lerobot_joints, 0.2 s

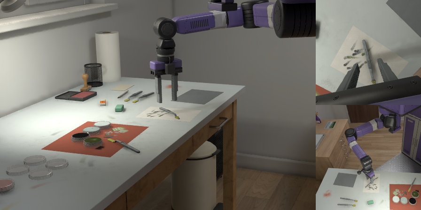R joints 17 87 -96 102 86 -85 80, 750 256 837, 0 0 -100, 9 -100 0, 50. Torso joints 339. Camera -1026 908 1342, 91 -32 -27, -34 -94 -3
{"j1.pos": 17.3, "j2.pos": 86.8, "j3.pos": -96.2, "j4.pos": 102.2, "j5.pos": 85.6, "j6.pos": -84.7, "j7.pos": 80.3, "grip.pos": 45, "t1.pos": 339.3}

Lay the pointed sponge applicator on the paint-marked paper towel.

{"j1.pos": 17.5, "j2.pos": 89.1, "j3.pos": -93.3, "j4.pos": 102.9, "j5.pos": 88.5, "j6.pos": -87.0, "j7.pos": 80.5, "grip.pos": 45, "t1.pos": 344.8}
